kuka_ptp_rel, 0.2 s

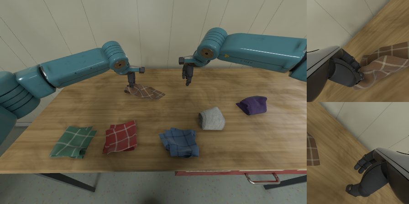R joints 117 32 -101 85 -110 65 -121, 677 -164 919, 0 0 -100, 100 -1 0, 44, tips 15 17 124, 21 76 126, 5 76 125. L joints 102 25 -84 83 55 -75 61, 676 110 885, 0 -1 -100, -100 -1 0, 0, tips 16 -45 122, 21 -57 126, 4 -55 124. Torso joints 174. Base. Head 0 45. Camera 210 0 1228, 71 0 -71, 0 -100 0

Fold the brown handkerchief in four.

R: PTP_REL {A1 -0.26, A2 -0.60, A3 -0.25, A4 1.53, A5 -1.06, A6 0.41, A7 2.36}
R: GRIP(44.4)
L: PTP_REL {A1 -0.35, A2 2.83, A3 -0.16, A4 6.09, A5 -0.69, A6 -1.60, A7 2.93}
